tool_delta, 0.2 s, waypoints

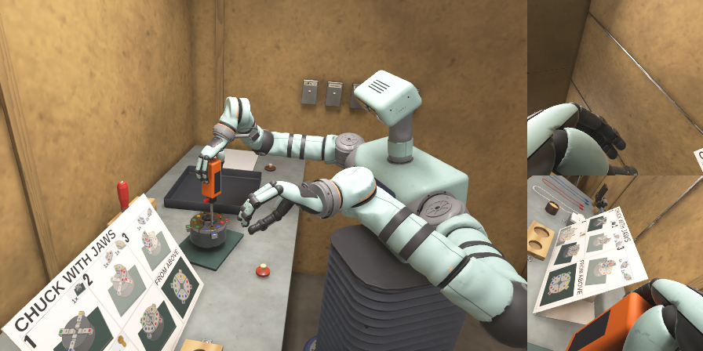R -123 413 874, -3 100 -8, -67 -8 -74, 35, tips 7 9 104, 18 55 106, 5 58 106. L -4 293 465, -75 58 -33, 45 81 38, 20, tips 13 -23 105, 17 -56 105, 3 -55 105. Base. Camera 678, 2 41 91, 100 -6 0

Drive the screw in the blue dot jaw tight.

R498500500500497502485t513541487i498471486m499478490 L500500500500500500501t500500500
